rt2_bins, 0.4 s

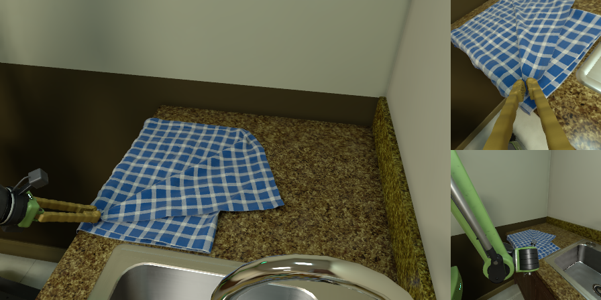R 571 38 937, 37 67 -64, 85 -53 -7, 2. Camera 1025 -463 1555, -24 77 -59, 95 30 0

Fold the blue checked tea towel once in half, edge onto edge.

0 137 127 150 128 128 128 255
